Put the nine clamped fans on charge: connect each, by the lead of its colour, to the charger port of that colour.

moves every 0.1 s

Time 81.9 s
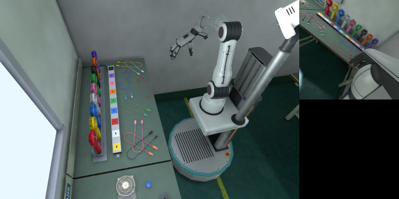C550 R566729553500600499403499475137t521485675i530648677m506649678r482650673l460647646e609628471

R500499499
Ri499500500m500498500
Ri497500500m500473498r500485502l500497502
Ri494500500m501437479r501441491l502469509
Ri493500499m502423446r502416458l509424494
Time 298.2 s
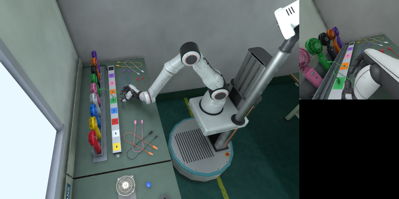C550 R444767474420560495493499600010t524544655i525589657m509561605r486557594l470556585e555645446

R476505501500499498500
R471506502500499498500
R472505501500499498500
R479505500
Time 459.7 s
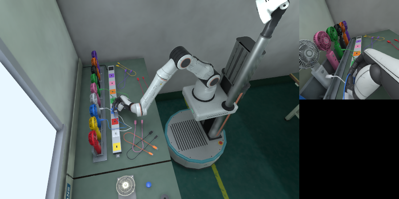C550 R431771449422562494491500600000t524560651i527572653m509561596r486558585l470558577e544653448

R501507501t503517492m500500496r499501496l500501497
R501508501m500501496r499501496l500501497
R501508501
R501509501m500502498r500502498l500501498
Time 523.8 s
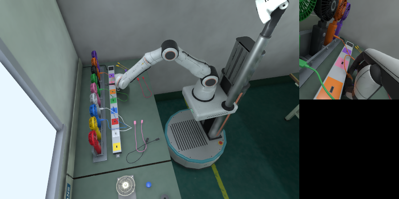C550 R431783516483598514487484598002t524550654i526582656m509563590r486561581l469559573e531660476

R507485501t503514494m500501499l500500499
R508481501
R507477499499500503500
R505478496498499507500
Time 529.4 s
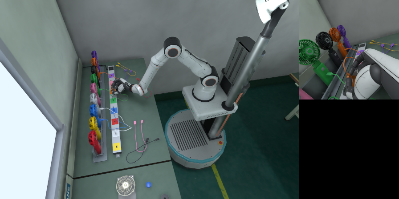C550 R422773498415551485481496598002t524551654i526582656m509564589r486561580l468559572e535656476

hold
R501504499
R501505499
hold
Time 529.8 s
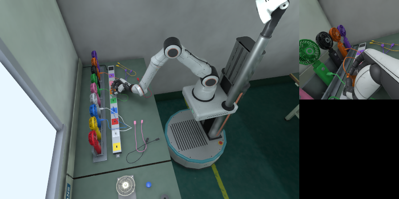C550 R421774498416552485481496598002t524551654i526582656m509564589r486561580l468559572e535656476

hold
hold
hold
hold
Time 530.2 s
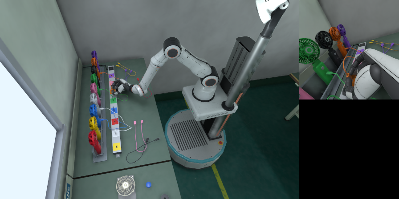C550 R421774498416552485481496598002t525551654i526582657m509564589r486561580l468559572e534657476

hold
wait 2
R501502501
R502503500t502521490i504480489
R502504500t502522489i504479488
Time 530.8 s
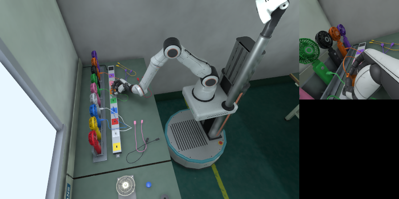C550 R422775498416552485481496598002t525551654i526582657m509564589r486561580l468559572e534657476

R502504500
R501505501
R501506501
R501506501
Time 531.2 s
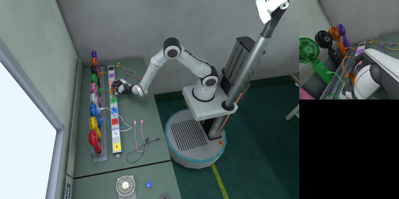C550 R422775498415551485481496598001t526551654i529582657m509564589r486561580l468559572e534657476

R501507501
hold
R501507501
hold
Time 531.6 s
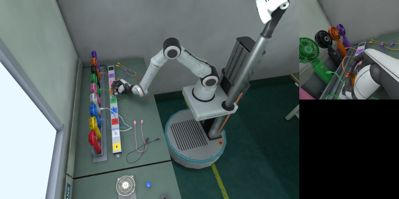C550 R422775498415551486481496598001t527551654i529582656m509564589r486561580l468559572e534657476

hold
R501504501t500519491i500481489m500499501r500499501l501500501
R501501501t499510496i499489494m500498507r500500504l501499502
R500499501t498499499i495501498m500496512r500495508l501497507
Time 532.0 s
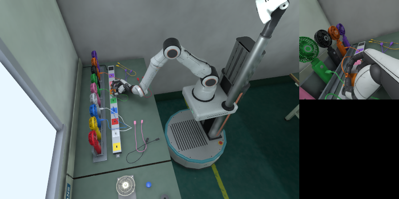C550 R422776498416552486481496598000t526550654i532581656m509562593r486561582l469559574e534657476

R499496502500500499500t498495501i492508501m500499510r500498507l501497510
R500494502500503496500i497508501m500501509
R499490501499506493500t499495501i497507501m500501506r500500503l501499506
R499487499499507492500i498502500r500500503l501500502
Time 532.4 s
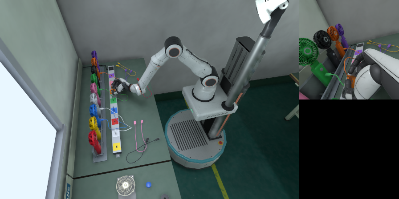C550 R421773498419558490487498599010t524544655i525590657m509562605r486558589l470555584e536655475

R499488499499507492500t500500499i499499500r500500503l501500502
R499492499500504495500t500501500r500500503
hold
Rr500499502
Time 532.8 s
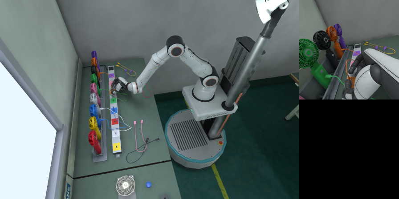C550 R421771498422563494491499600009t524545655i525589657m509562606r486558593l470556585e539652473

R501499500500500500500t500503500i500497500
R501499500t500505500i500495500
Ri500495500
Rt500503500i501494500
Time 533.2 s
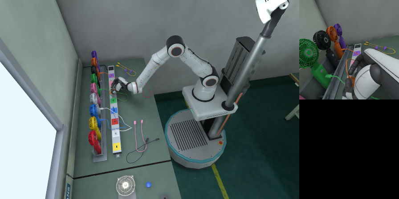C550 R421771498422563494491499600003t524549655i525584657m509562606r486557593l470556585e539652473

Rt500498500i501494500
Ri501494500
Ri500494500
Ri500494500
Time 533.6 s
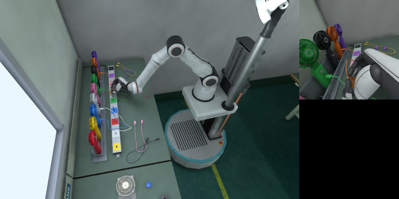C550 R421771498422563494491499600002t524546655i526578658m509562605r486557593l470556585e539652473

Rt500502499i500499499
Rt501512495i502491494m500500498r500500498l500500498
Rt503521491i504483489m500499495r500500496l500500496
Rt503527487i505476485r500500496l501500496
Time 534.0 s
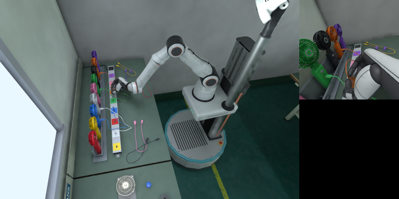C550 R421771498422563494491499600001t524547655i526578658m509561602r486557591l470556582e539652473

Rt503523489i504480487m500500495r500500496l501501496
R501501501t502519492i503483490m500500495r500500496l501501496
R500502501t501515494i502487493r500501496
R501503501t501514494i500488493m500500496r500501496l500501497
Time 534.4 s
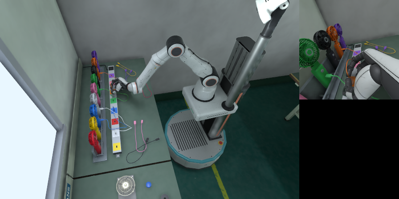C550 R421771498422563494491499600000t526553653i529571655m509561597r486557586l470557578e538652473

R501503502t502517492i499487492m500500496r500501496l500501497
R501506501t502517493i502486492m500500496r499501496l500501497
R502507501t502519491i503484490m500500496r499501496l500501497
R503508500t502521490i504482489m500501497l500501497
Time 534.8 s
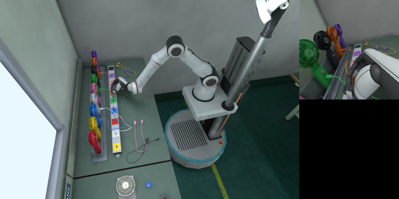C550 R421771498422562494491499600000t525554653i527572655m509561592r486558582l469558574e538652473

R502509500t502522489i504481488r500502498l500501498
R502510500m500502498r500502499
R502511501r500502499
R501510501
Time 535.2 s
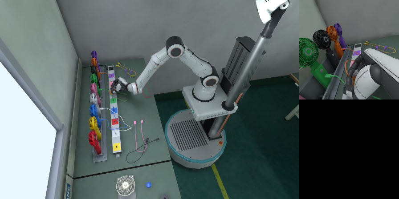C550 R421772498422562494491499600000t526554653i527571655m509563589r486560579l469559572e538653473

R502510501
hold
hold
R503507500t501519491i503484490m500500501r500500501l500500501
R503505500t500508496i501497496m500497505r500500504l501498505
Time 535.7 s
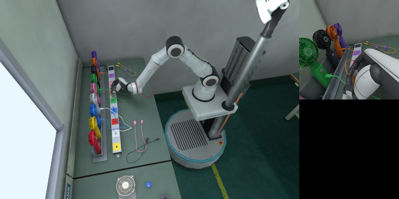C550 R421772498422562494491499600000t526554653i527572655m509564589r486560579l469559572e538653473

R503504500t499495501i498511501m500499509r500497512l502497510
Rt498491502i497516502m499499514r500499508l501498506
R503503501t498489503i497516502m499501511r500499504
R504501501t499490503i498513502r500500503l500500502
